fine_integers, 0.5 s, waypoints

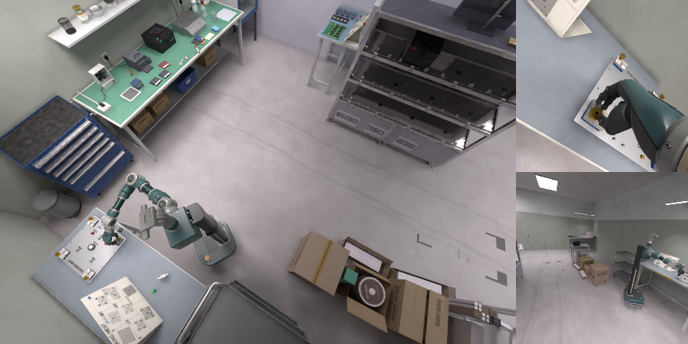R 555 -242 919, 1 0 -100, 82 58 1, 16, tips 7 35 121, 25 69 126, 6 65 125, -10 41 61, -22 40 56. Base. Camera -263 452 2585, -21 -36 -91, -87 49 1
55537,-24178,91936,14390,27824,71,1644,678,3548,12148,2464,6883,12625,558,6502,12507,-1036,4087,6145,-2161,3961,5643,0,0,0

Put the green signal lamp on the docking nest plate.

55165,-24105,91477,14384,27943,-11,4507,1496,1686,12399,2364,7683,12525,585,7661,12506,-1036,3987,6645,-2161,3961,5843,-33,21,-2
